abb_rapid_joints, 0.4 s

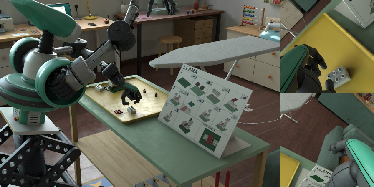R joints 139 17 -67 51 71 -107 35, 600 -131 1265, -1 1 -100, 100 -9 -1, 96, tips 15 -12 123, 21 106 124, 4 106 125, -13 107 122, -28 104 102. L joints 102 20 -97 111 47 -82 90, 489 -60 802, 0 0 -100, -99 12 0, 13, tips 18 -27 106, 17 -67 108, 6 -44 74, -10 -40 66, -22 -39 60. Torso joints 146. Base. Camera -352 -1435 1536, 50 77 -38, 84 -54 0
T_ROB_R: MoveAbsJ [139.1,16.6,-66.6,50.7,70.8,-107.5,35.0], vmax, fine, tool0;
T_ROB_R: g_MoveTo 96.0;
T_ROB_R: Set_thumb [15.0,-12.0,123.1];
T_ROB_R: Set_index [21.1,105.6,124.2];
T_ROB_R: Set_middle [4.0,106.3,125.3];
T_ROB_R: Set_ring [-12.5,106.7,121.6];
T_ROB_R: Set_little [-28.1,104.4,102.2];
T_ROB_L: MoveAbsJ [102.3,20.0,-96.9,111.3,47.4,-81.9,89.7], vmax, fine, tool0;
T_ROB_L: g_MoveTo 13.4;
T_ROB_L: Set_thumb [17.7,-26.7,106.1];
T_ROB_L: Set_index [17.2,-66.6,108.0];
T_ROB_L: Set_middle [6.0,-43.6,73.9];
T_ROB_L: Set_ring [-9.8,-40.0,65.7];
T_ROB_L: Set_little [-21.6,-39.3,59.6];
Set_torso [146.4];
Set_base [0.0,0.0,0.0];

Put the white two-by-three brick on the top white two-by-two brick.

T_ROB_L: MoveAbsJ [100.3,20.1,-98.5,111.2,44.8,-80.8,90.7], vmax, fine, tool0;
T_ROB_L: g_MoveTo 13.7;
T_ROB_L: Set_thumb [17.6,-26.7,106.1];
T_ROB_L: Set_index [16.9,-66.4,107.9];
T_ROB_L: Set_middle [6.0,-43.7,74.2];
T_ROB_L: Set_ring [-9.9,-40.1,65.4];
T_ROB_L: Set_little [-21.4,-39.3,59.7];
Set_base [0.1,-0.2,0.0];
